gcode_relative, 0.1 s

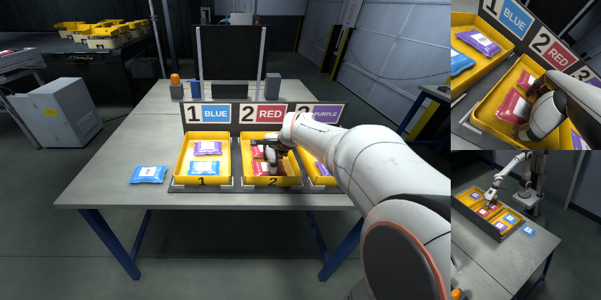R 596 -16 44, 1 -1 -100, 100 1 1, 57, tips 21 13 176, 22 120 178, 9 62 106, -14 57 93, -30 56 85. Base. Head 0 38. Camera 27 156 568, 79 0 -62, 0 -100 0

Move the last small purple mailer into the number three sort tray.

G91 G1 X0.2 Y0.0 Z11.8 A0.0 B0.0 C0.0 S57.1
